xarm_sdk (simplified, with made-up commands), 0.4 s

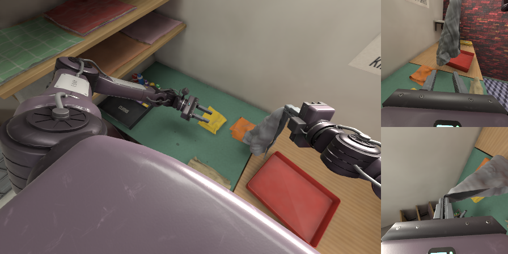R 521 -47 455, 72 51 -47, -38 -27 -88, 2. L 496 206 234, 25 -93 -28, -97 -26 0, 40. Base. Head 35 59. Camera 111 40 837, 41 29 -86, 57 -82 0
right.set_servo_cartesian([520.7, -47.0, 455.3, -117.9, -0.4, -54.9])
right.set_gripper_position(13)
left.set_servo_cartesian([496.1, 206.0, 234.0, -179.0, -74.0, -75.9])
left.set_gripper_position(312)
base.move(0.0, 0.0, 0.0)
head.move(34.8, 59.4)

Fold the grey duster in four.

right.set_servo_cartesian([521.8, -47.4, 455.6, -117.8, -0.4, -54.9])
right.set_gripper_position(0)
left.set_servo_cartesian([497.8, 206.0, 234.0, -179.0, -73.9, -75.8])
